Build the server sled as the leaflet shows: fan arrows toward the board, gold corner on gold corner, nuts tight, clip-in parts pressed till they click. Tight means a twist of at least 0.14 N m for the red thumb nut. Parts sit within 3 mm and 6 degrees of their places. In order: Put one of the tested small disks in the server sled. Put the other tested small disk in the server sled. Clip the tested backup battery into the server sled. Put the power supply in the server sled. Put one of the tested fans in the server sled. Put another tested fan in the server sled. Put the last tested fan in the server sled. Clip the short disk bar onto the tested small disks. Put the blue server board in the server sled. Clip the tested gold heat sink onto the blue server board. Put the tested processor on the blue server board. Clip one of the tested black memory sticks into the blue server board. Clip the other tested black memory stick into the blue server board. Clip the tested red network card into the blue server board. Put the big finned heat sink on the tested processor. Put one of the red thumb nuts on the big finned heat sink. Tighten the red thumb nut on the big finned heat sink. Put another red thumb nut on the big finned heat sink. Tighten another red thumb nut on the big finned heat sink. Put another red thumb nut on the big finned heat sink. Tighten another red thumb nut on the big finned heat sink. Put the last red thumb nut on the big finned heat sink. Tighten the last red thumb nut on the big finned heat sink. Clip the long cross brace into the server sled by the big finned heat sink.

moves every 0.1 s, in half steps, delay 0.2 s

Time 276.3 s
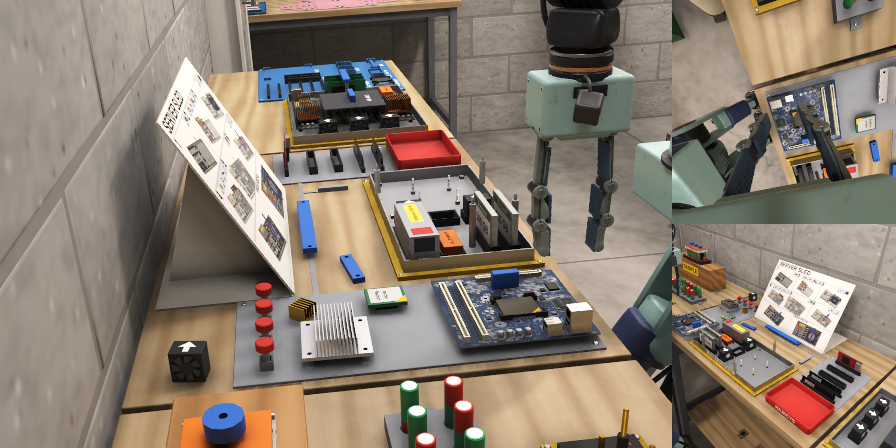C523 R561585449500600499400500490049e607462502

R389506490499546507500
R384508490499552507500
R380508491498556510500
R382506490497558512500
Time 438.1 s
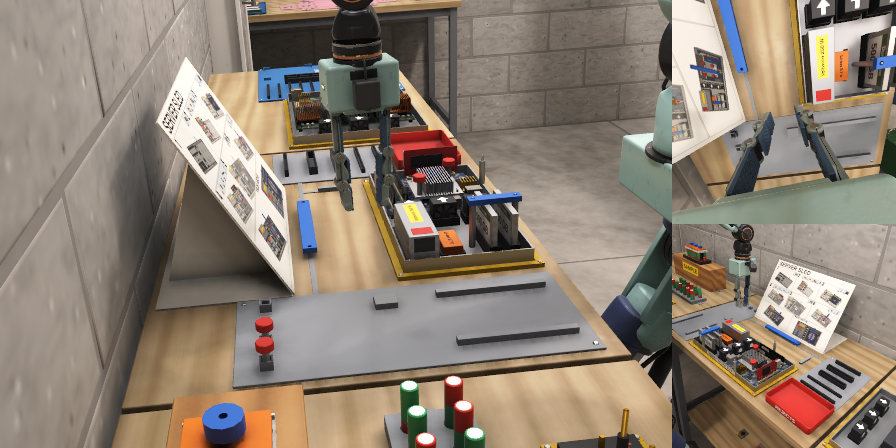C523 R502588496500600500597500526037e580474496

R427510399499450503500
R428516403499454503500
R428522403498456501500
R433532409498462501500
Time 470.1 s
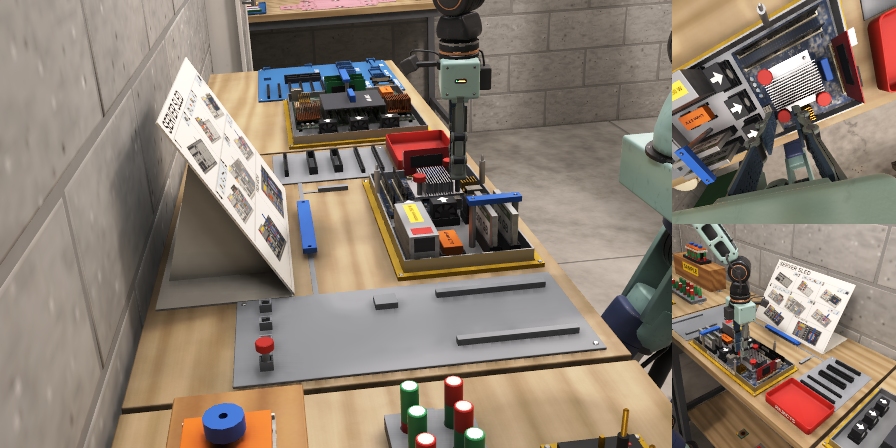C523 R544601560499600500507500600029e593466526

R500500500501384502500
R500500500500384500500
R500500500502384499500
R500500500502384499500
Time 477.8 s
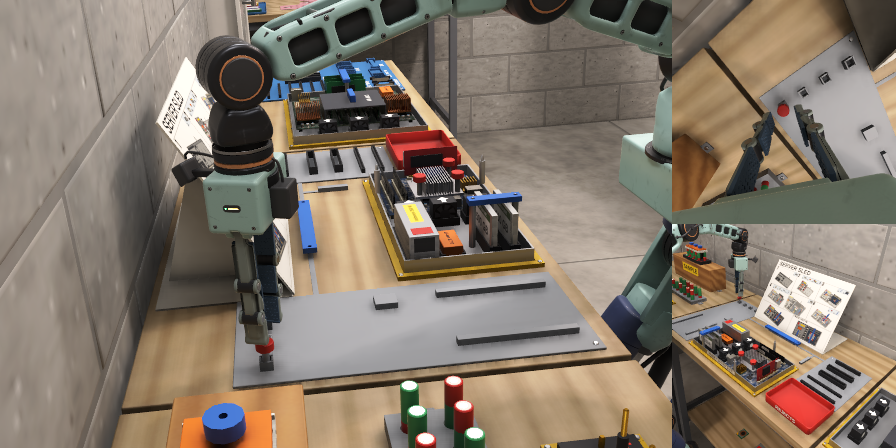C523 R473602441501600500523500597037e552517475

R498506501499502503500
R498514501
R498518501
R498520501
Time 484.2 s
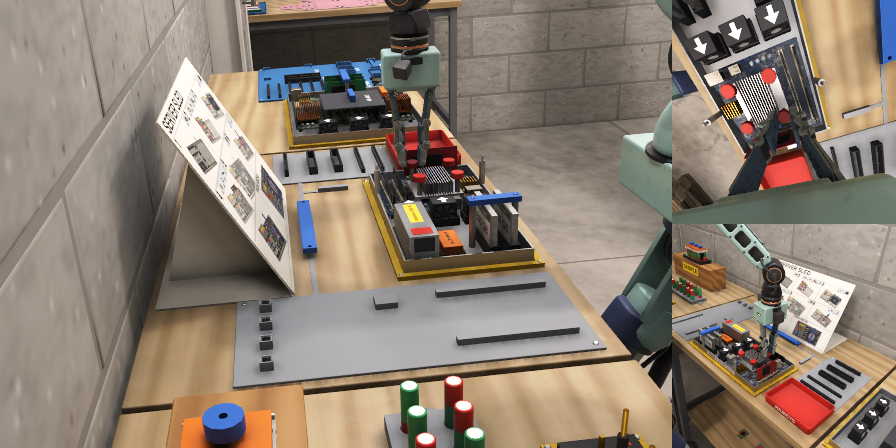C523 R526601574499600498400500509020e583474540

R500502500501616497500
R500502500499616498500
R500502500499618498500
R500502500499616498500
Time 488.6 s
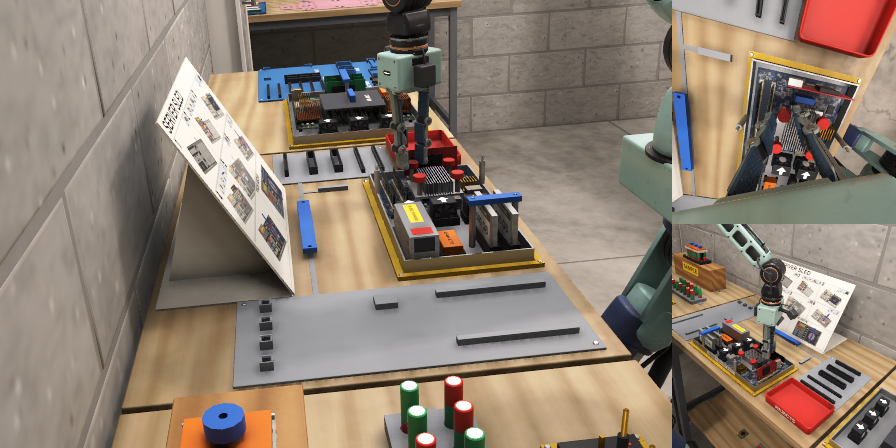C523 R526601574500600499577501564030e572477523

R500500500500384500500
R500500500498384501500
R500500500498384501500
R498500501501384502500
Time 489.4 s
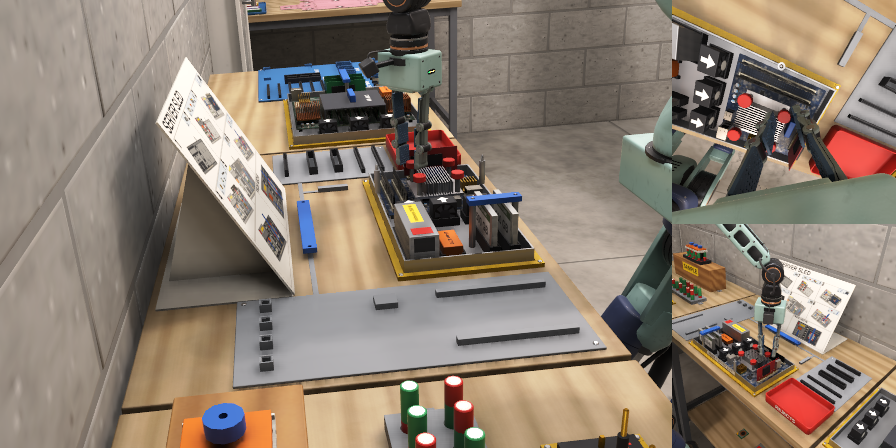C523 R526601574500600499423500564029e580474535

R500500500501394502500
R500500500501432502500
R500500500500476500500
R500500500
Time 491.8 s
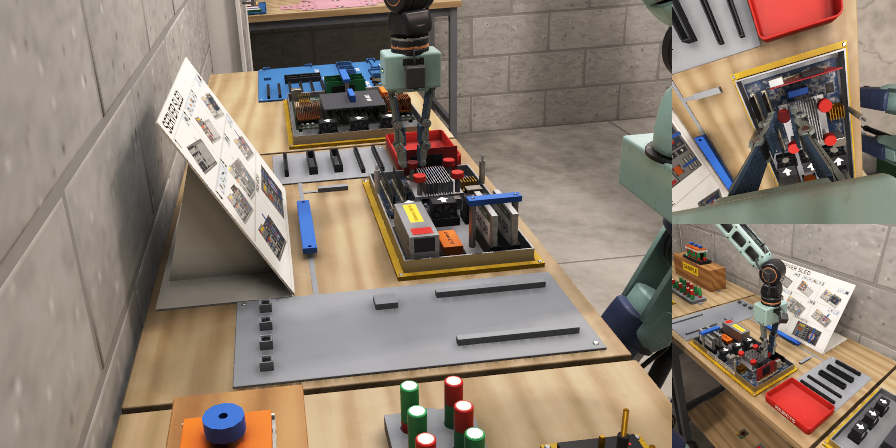C523 R526601575499600499600501499020e570479519

R499500498501616497500
R499500498498616496500
R499498498499616498500
R499498498499616498500
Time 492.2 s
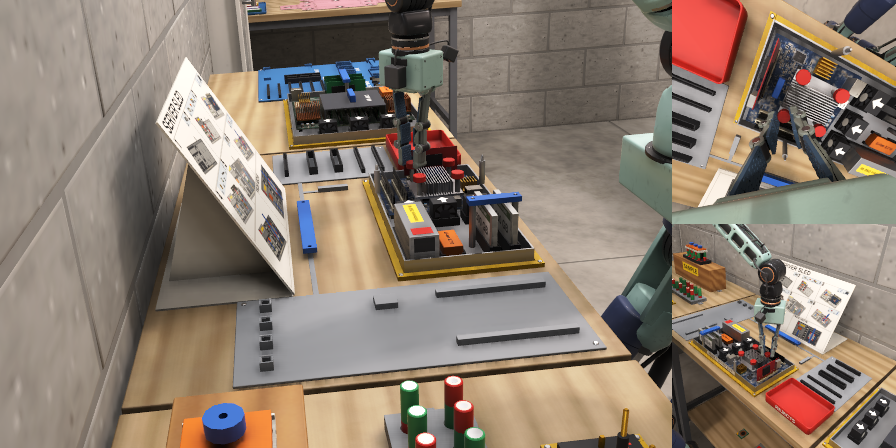C523 R526601575499600500563500423020e564483511

R499498498499618498500e469538465
R499498498499618498500
R499498498499616498500
R499498498499608498500
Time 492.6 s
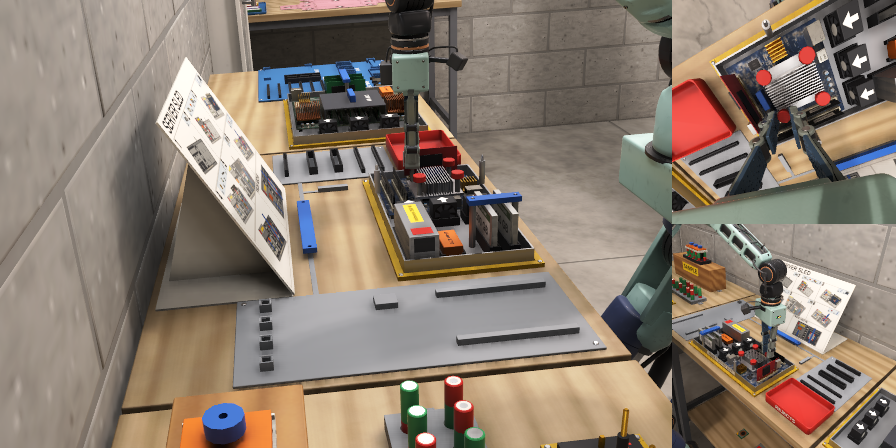C523 R526601575499600499481499402020e559490504

R497498499500568500500
hold
R500498500500504500500
hold
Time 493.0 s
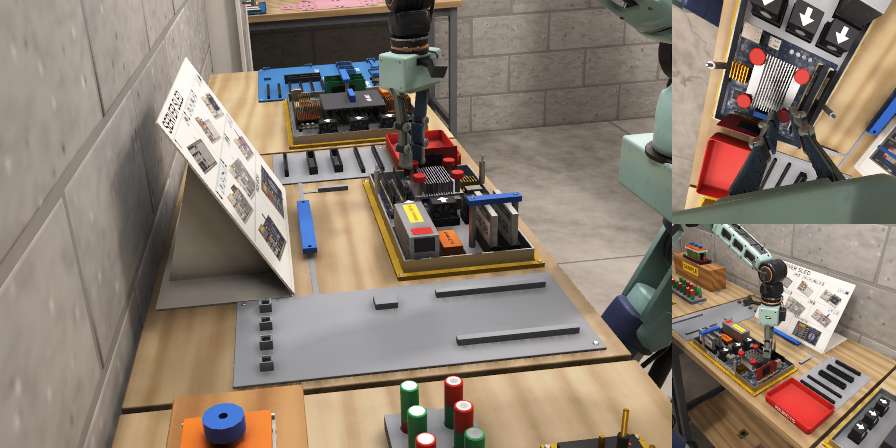C523 R526601575500600499427499432020e554497499

hold
R500498500500450500510
R499498498500400500509e518472521
R500500500500384500500
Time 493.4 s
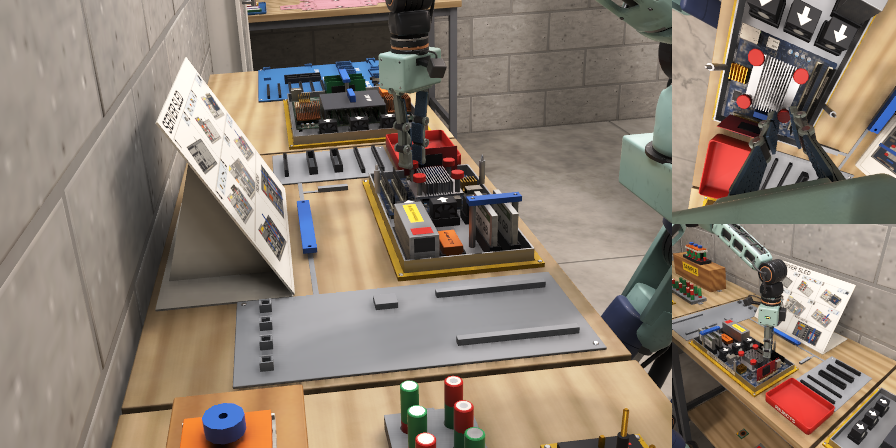C523 R526601575500600499429499429021e554497499

R501502502500384500500
R501500502499384503500
R500498500499384503500
R502500499500384500500
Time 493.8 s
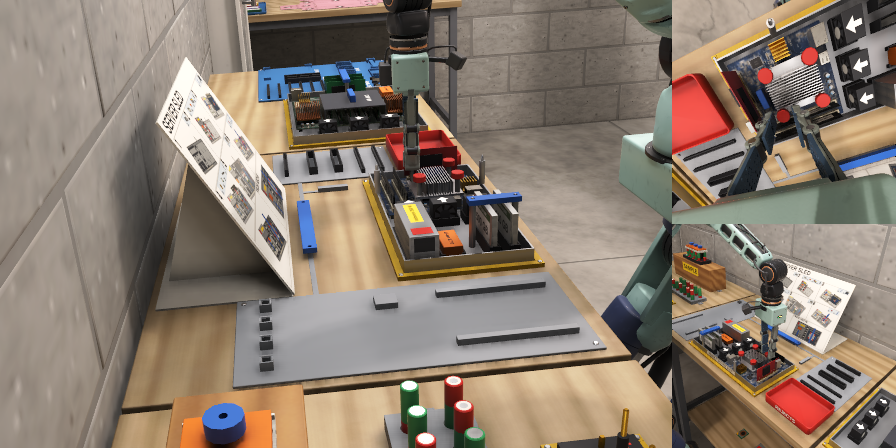C523 R526601575500600499497499400030e559490505

R500500500500384500500e521478528
R500500500501384502500
R500500500501384502500
R501498502500384500500
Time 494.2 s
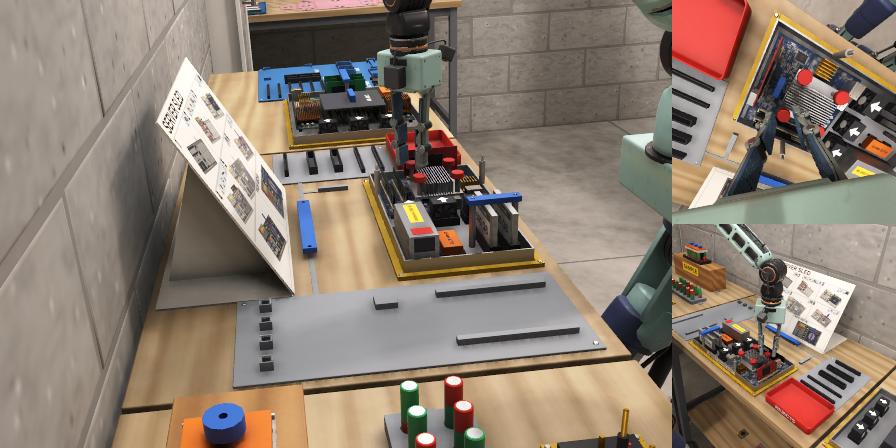C523 R526601575500600499582500442030e564484512

R499498503498384501500
R500500500498384501500
R502500499501384502500
R499500498501384502500
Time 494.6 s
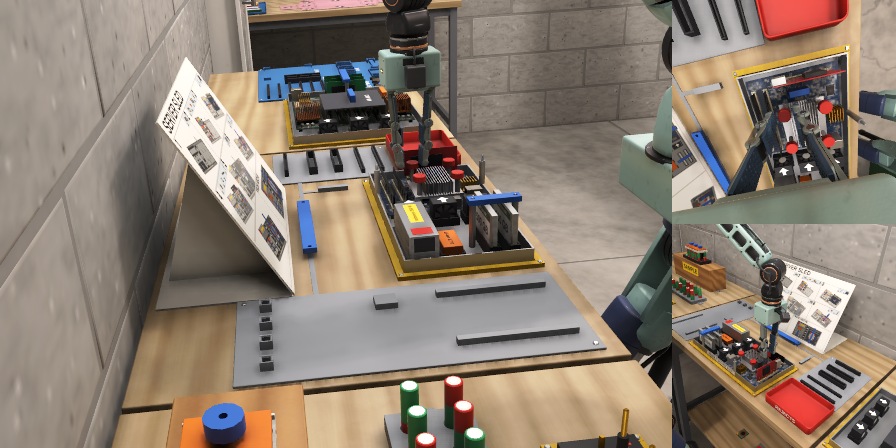C523 R526601575500600499597500526030e570479519

R500500500500384500500e515492524
R500500500500384500500
R499500498498384501500
R500500500498386501500
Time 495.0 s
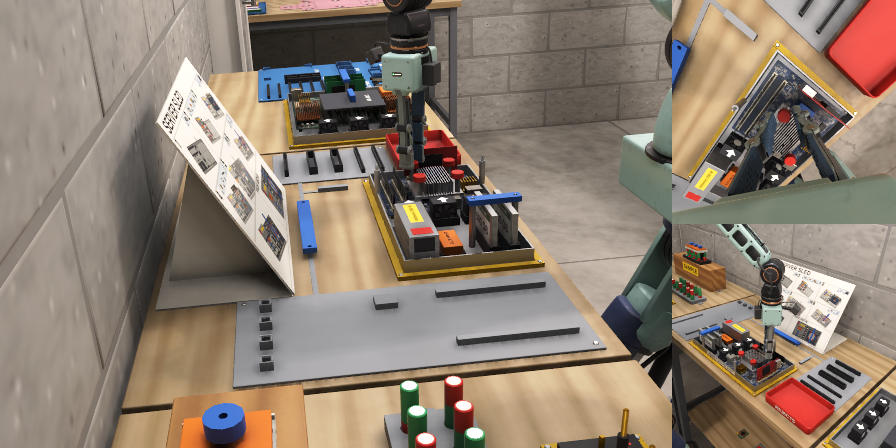C523 R526601575500600499542501591030e574476526

R501500502501386502500
R500500500501384502500
R500500500500382500500
R500500500500384500500
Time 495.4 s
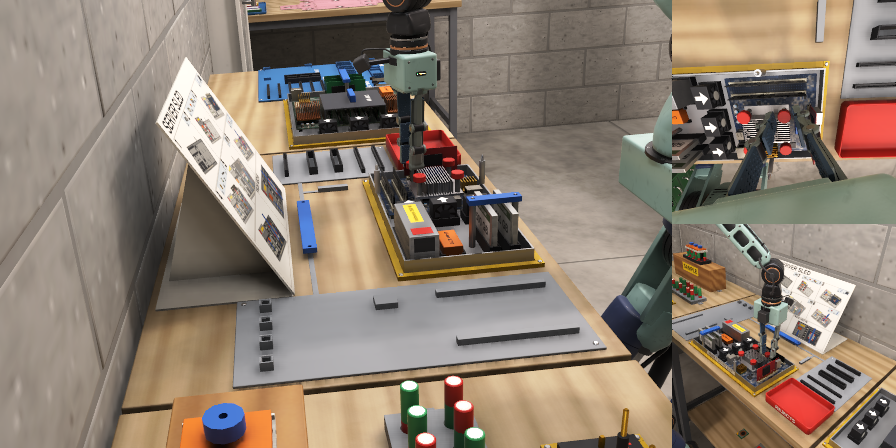C523 R526601575500600499458501591030e578475532

R500500500498386501500
R502500499498386501500
R500500500501390502500e512498517
R500500500501432502500
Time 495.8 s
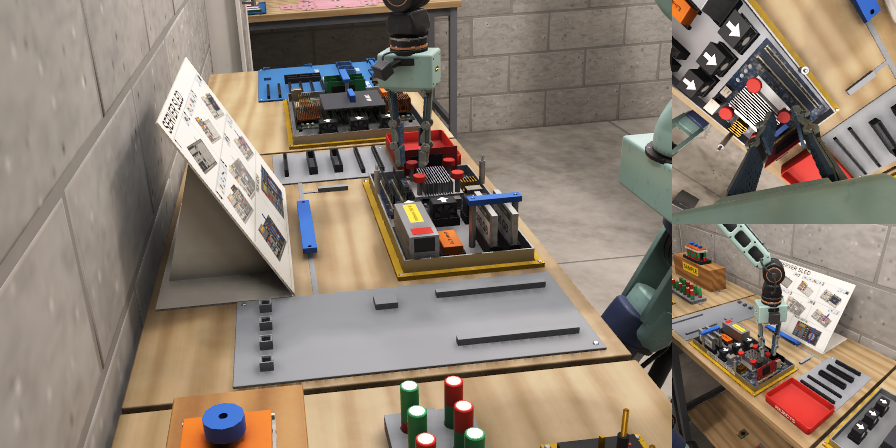C523 R526601575500600499403500526030e582474538

hold
R500500500500498500500
hold
R500500500500508500484
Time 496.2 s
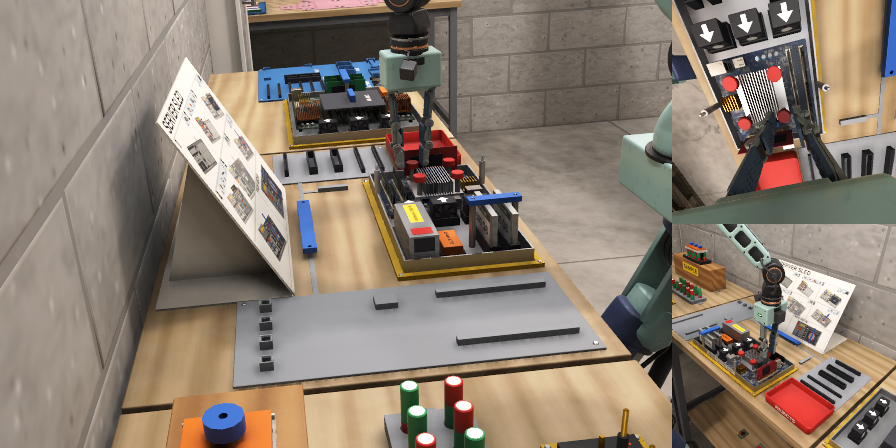C523 R526601575500600499401500485030e583474540

R500500500500548500500
R500500500500592500500
R500500500499614498500
R500500500499616498500
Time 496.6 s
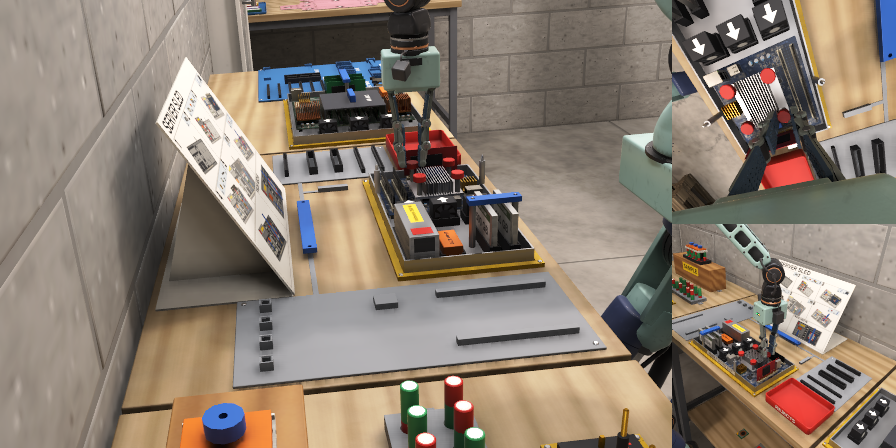C523 R526601575500600499400500509021e583474539

R500500500499616498500
R500500500499618498490
R500500500499616498500
R499500498499614498500
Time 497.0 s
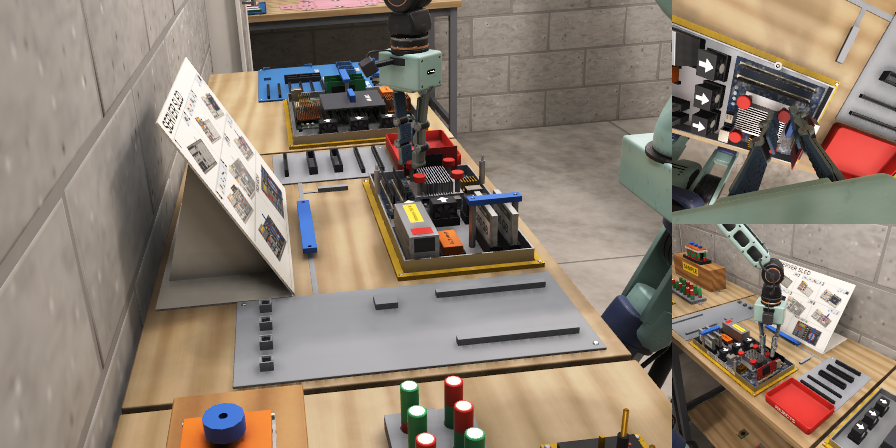C523 R526601575499600499434500575020e580474535

R499500498499616498500e477510469
R500500500499618498500
R500500500499616498500
R499500498499616498500
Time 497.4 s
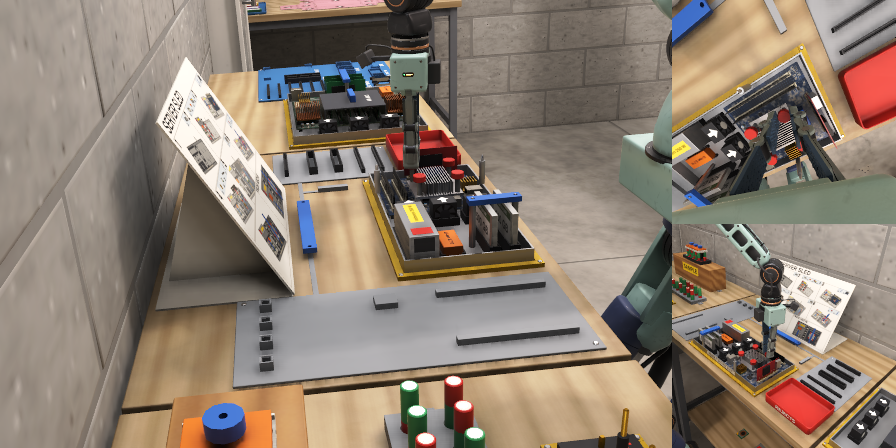C523 R526601575499600499527501596020e576475528

R499500498499614498500
R499500498499614498500
R499500498499616498500e474518466
R499500498499616498500
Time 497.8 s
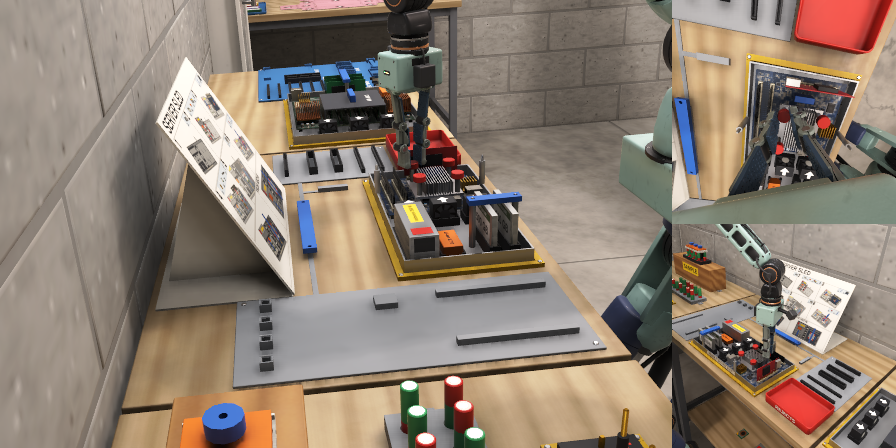C523 R526601575499600499591501541020e572477522

R499500498499616498500
R499500498499616498500
R499500498499616498500
R499500498498616496500
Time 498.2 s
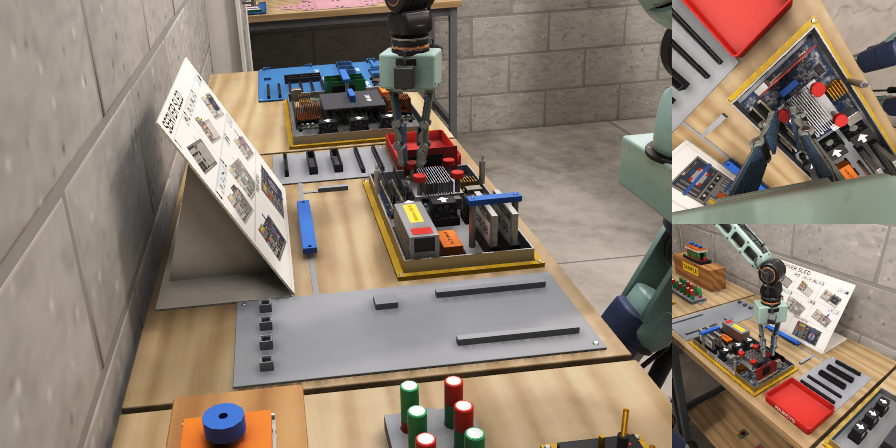C523 R526601575499600499590501457020e567481515

R499498498498618496500e467534464
R499498498499616498500
R499498498499616498500
R498498501499616498500
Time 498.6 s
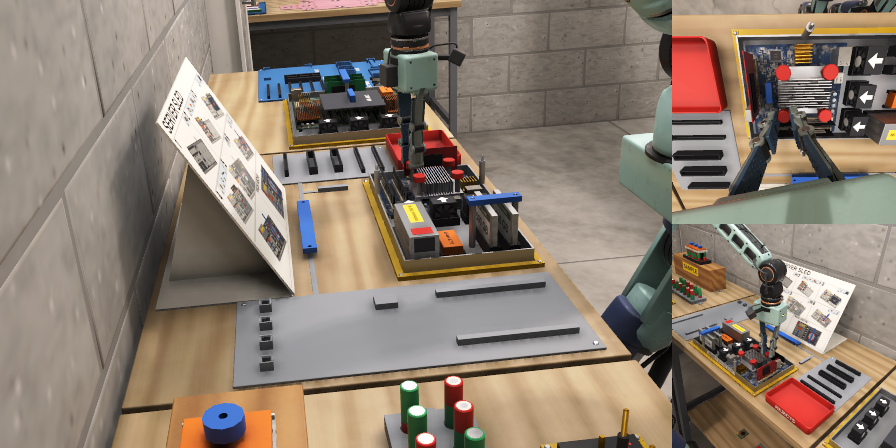C523 R526601575500600500524500403020e561487508

R498498501499614498500
R500498500500608500500e477538473
R500498500500568500500
R498498501500524500500
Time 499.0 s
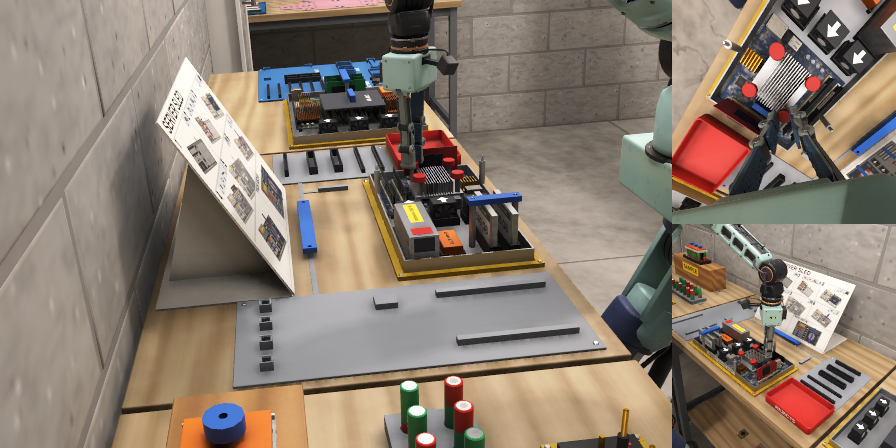C523 R526601575500600499442499418020e556494502

hold
hold
R500500500500500500500
hold
hold
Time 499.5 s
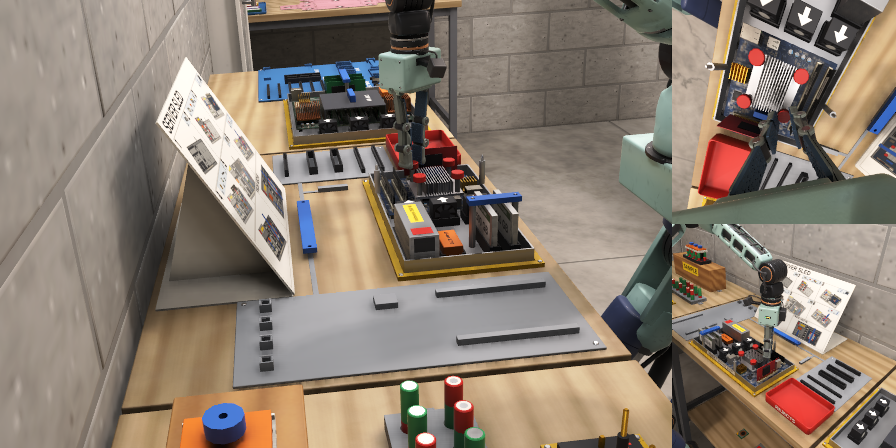C523 R526601575500600499427499432020e554497499

hold
R500500500500500500500
hold
hold
hold
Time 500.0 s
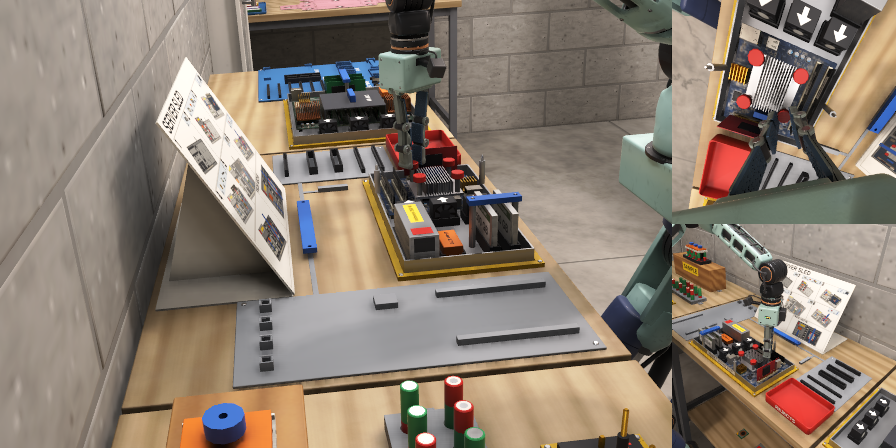C523 R526601575500600499426499433020e554497499

R500500500500448500510
R500498500500400500509
R500498500500382500500
R500500500501382502500e524466529
R500500500499384503500
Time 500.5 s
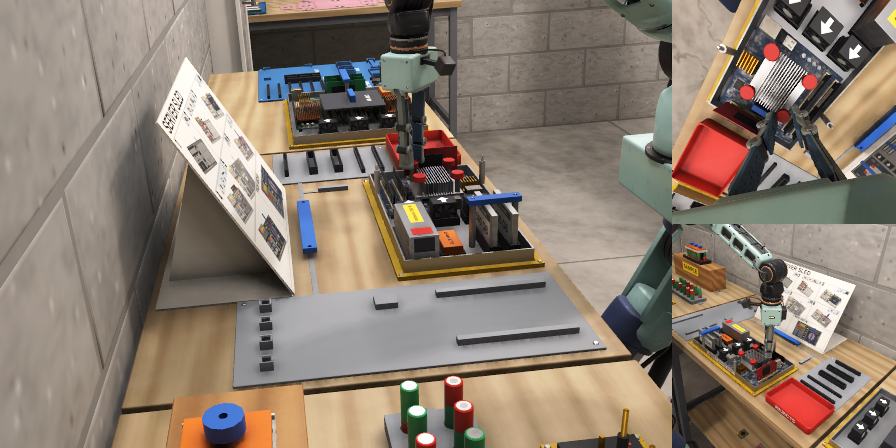C523 R526601575500600499454499411030e556494502

R502500499500384500500
R501500502500384500500
R500500500500382500500
R500500500499384503500
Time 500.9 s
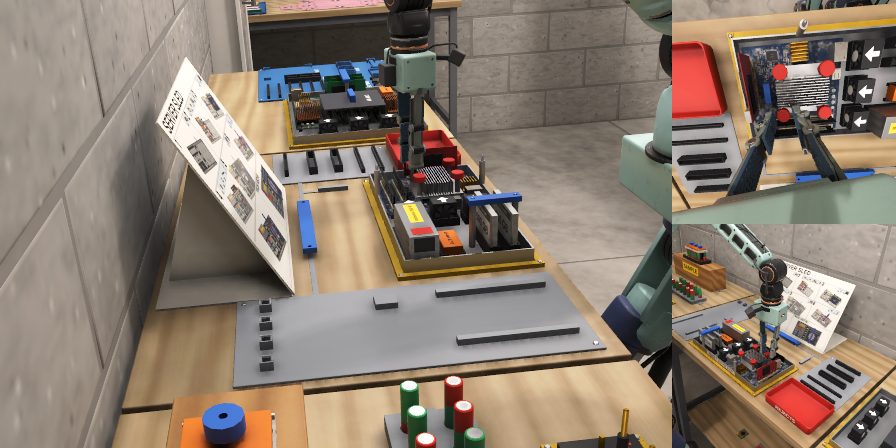C523 R526601575500600499529499404029e561487508

R502500499499384503500e525478531
R501500502500384500500
R500500500500384500500
R498498501499384503500
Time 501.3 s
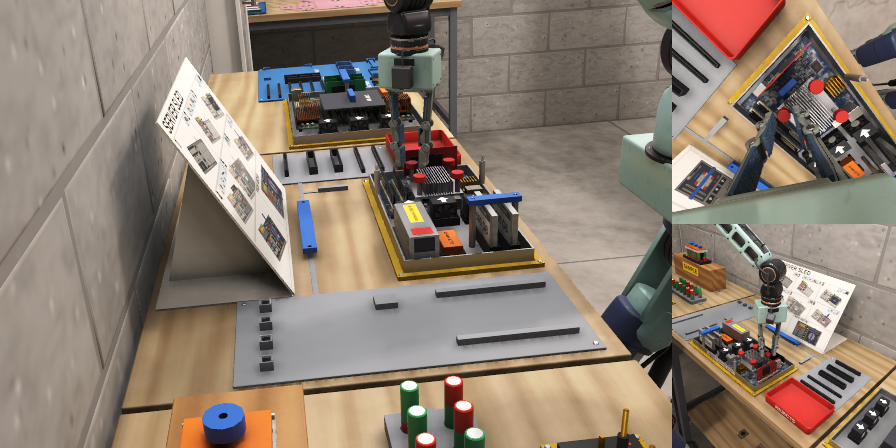C523 R526601575499600499596500471029e567481516

R502500499499384503500
R500500500500384500500
R499500498500386500500
R500500500501384502500
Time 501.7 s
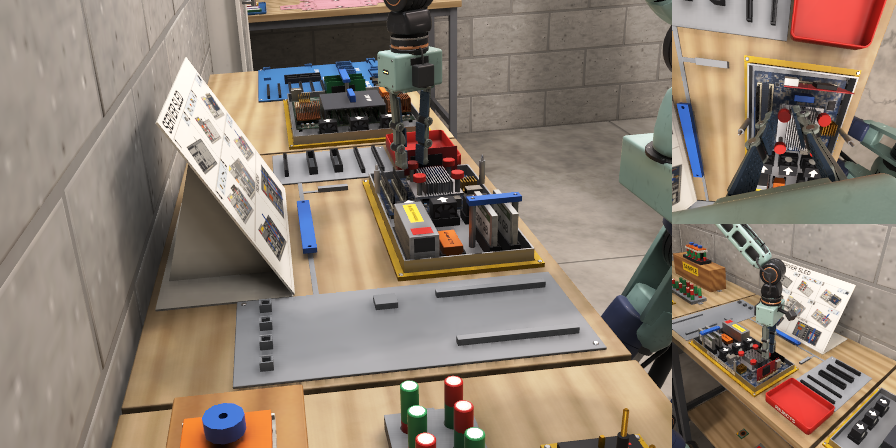C523 R526601575499600499589501546029e572477523

R500500500501384502500
R500498500500384500500e514494522
R500500500500386500500
R500500500498384501500
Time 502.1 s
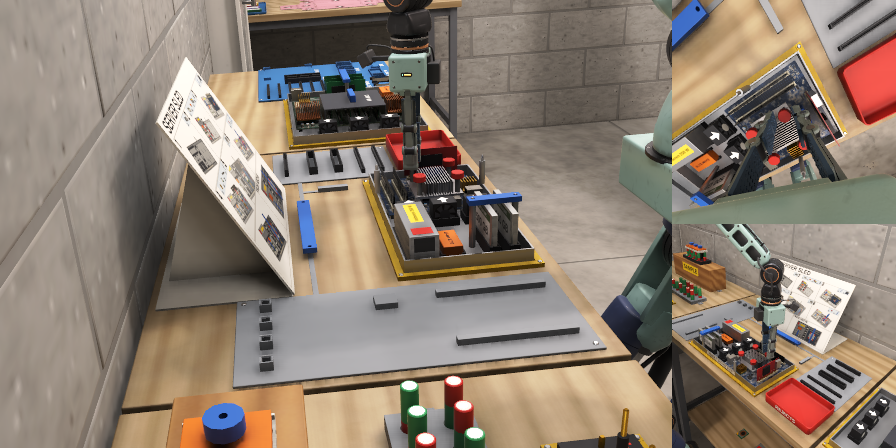C523 R526601574500600499521501598029e576475529

R500500500498382501500
R500500500501384502500
R500500500501384502500
R502500499500384500500
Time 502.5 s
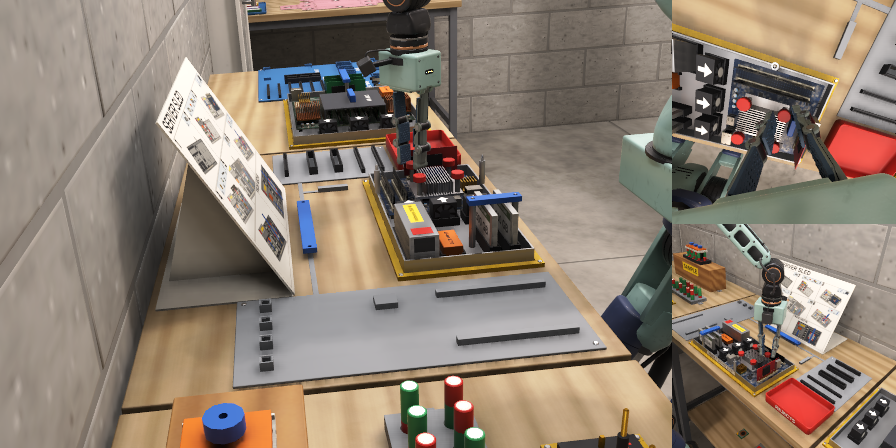C523 R526601575500600499431501572029e580474535

R500500500498394501500
R500500500498434501500
R500500500500476500500
hold
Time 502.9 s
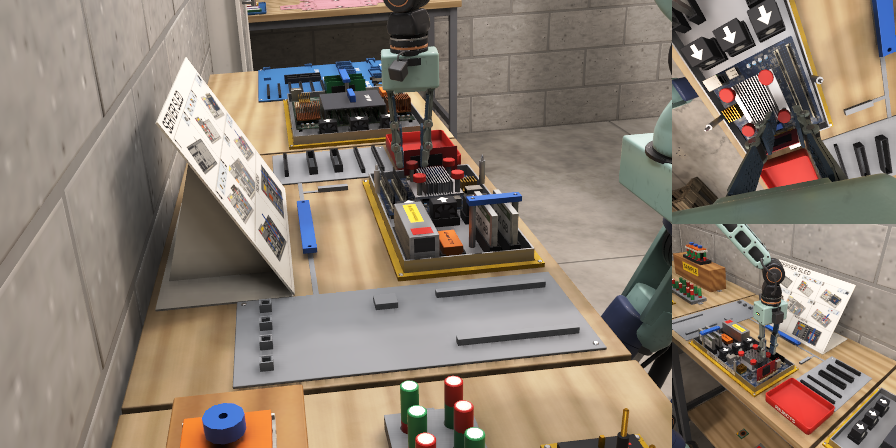C523 R526601574500600499400500495029e583474540

hold
R501500502500550500484
R500500500500598500500e484500474
R499500498500616500500
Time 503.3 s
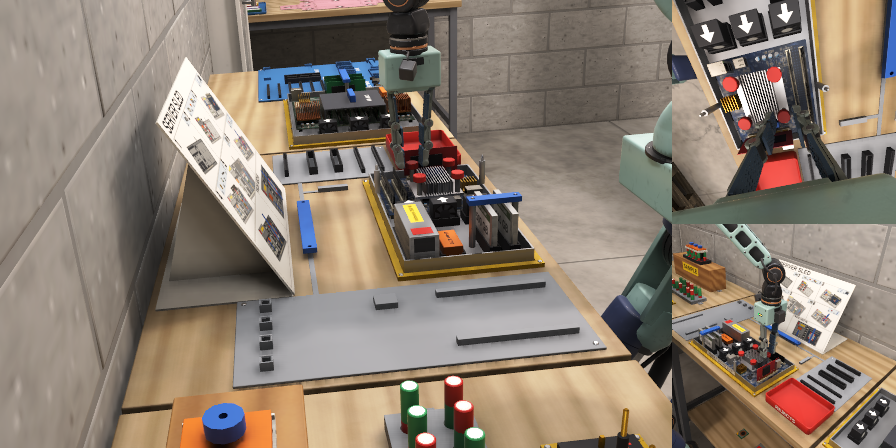C523 R526601574500600499401500484029e583474541

R500500500500614500500
R500500500499616498500
R500500500499616498500
R500500500499616498490
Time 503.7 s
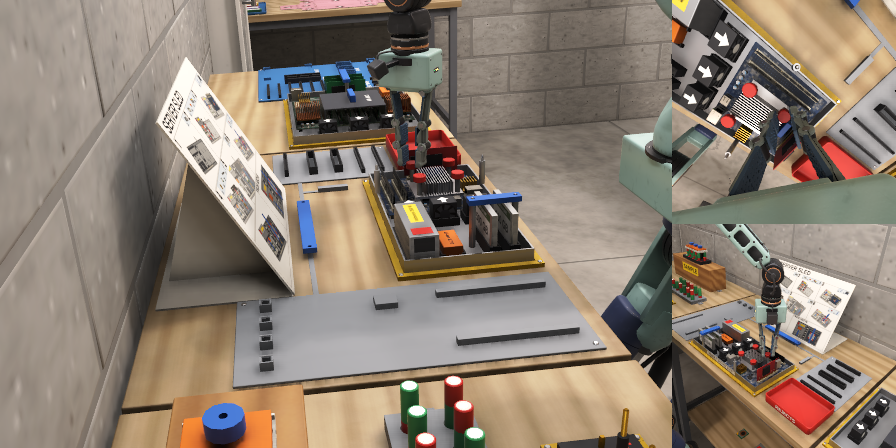C523 R526601575499600499419500559021e580474536

R500500500499618498500
R500500500499618498500
R500500500499618498500e476512467
R500500500498616496500
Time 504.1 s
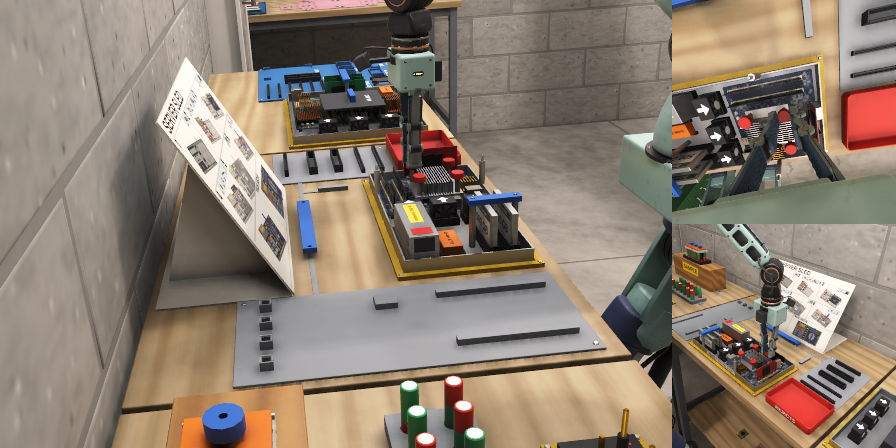C523 R526601575499600499494501600020e577475530

R500500500499616498500
R500500500499616498500
R499500498499616498500
R499500498499616498500
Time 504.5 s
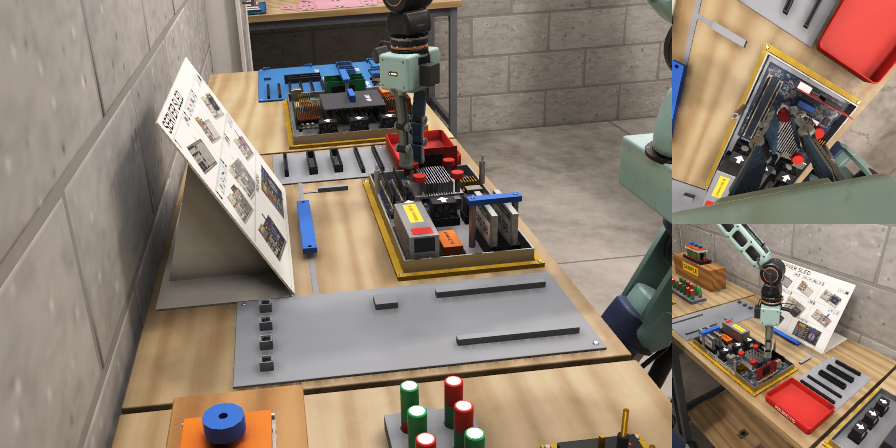C523 R526601575500600499573501569020e573477524

R499500498499616498500
R499500498501618497500e472522462
R499500498501616497500
R499500498499614498500
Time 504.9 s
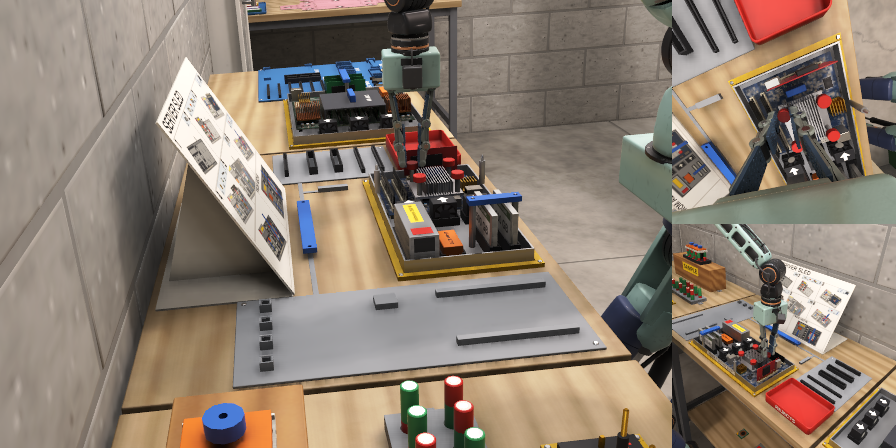C523 R526601575499600499599501488020e568480517

R499500498499614498500
R499500498498616496500e469534464
R500500500498618496500
R500500500499616498500
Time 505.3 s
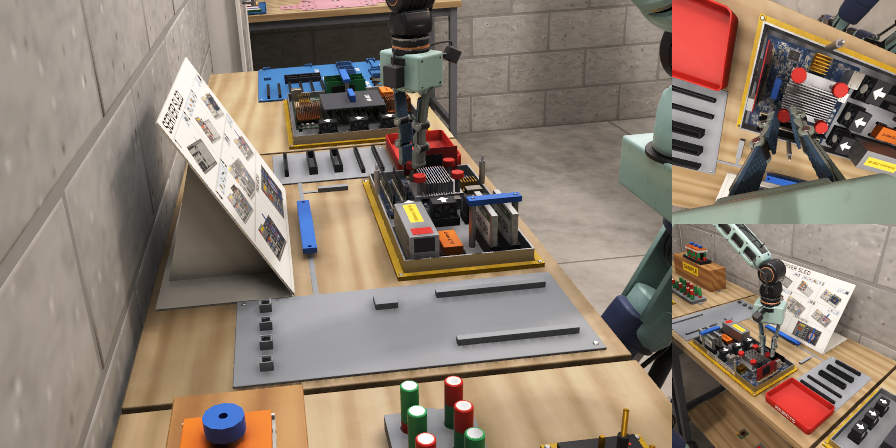C523 R526601575499600500564500423020e563485510

R500500500499616498500
R500500500499616498500
R500498500499608498500e475540474
R500498500499568498500
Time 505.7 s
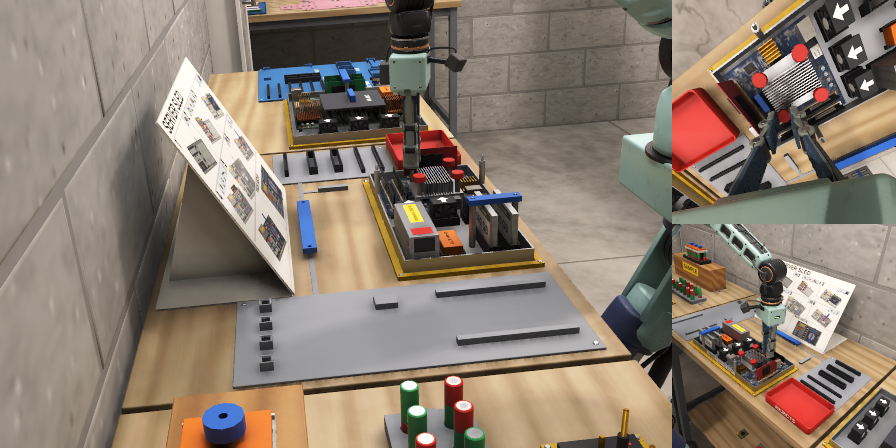C523 R526601575499600500470499404020e557492503

hold
R500498500500504500500
hold
R500498500500492500510
